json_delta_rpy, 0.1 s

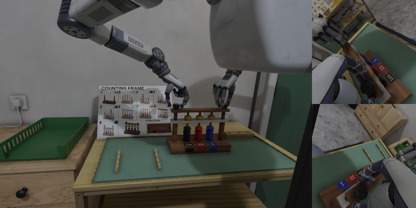R 451 -116 225, 0 0 -100, -48 88 0, 39, tips 15 20 124, 24 74 126, 6 74 125, -10 40 66, -21 39 59. L 453 113 225, 0 1 -100, 20 98 1, 39, tips 15 -20 124, 24 -74 126, 6 -73 125, -10 -40 66, -21 -39 59. Base. Camera -254 295 411, 96 -13 -25, -13 -99 2

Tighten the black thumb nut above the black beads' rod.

{"right": {"position": {"x": 0.4, "y": -0.1, "z": 0.4}, "rotation": {"roll": 0.1, "pitch": 0.1, "yaw": 6.6}, "grip": 0.41}, "left": {"position": {"x": -0.5, "y": 0.3, "z": 0.0}, "rotation": {"roll": 0.3, "pitch": 0.3, "yaw": 6.5}, "grip": 0.41}}
